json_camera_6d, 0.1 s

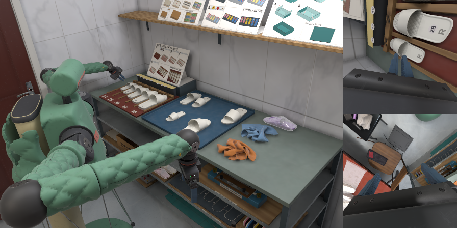R 67 276 1069, 7 87 49, -23 -46 86, 110. L -421 -307 2528, 52 45 73, -53 84 -14, 10. Base. Camera 1043, -8 -87 -49
{"right": {"position": [0.067, 0.276, 1.069], "rotation": [-0.970, 0.176, -0.166, -0.230, -0.463, 0.856], "gripper": 0.110}, "left": {"position": [-0.421, -0.307, 2.528], "rotation": [0.673, 0.315, -0.669, -0.530, 0.836, -0.139], "gripper": 0.010}, "base": [0.000, 0.000, 0.000]}

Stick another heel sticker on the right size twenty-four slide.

{"right": {"position": [0.068, 0.275, 1.070], "rotation": [-0.970, 0.175, -0.166, -0.230, -0.463, 0.856], "gripper": 0.110}, "left": {"position": [-0.411, -0.279, 2.556], "rotation": [0.675, 0.318, -0.666, -0.531, 0.836, -0.140], "gripper": 0.010}, "base": [0.000, 0.000, 0.001]}
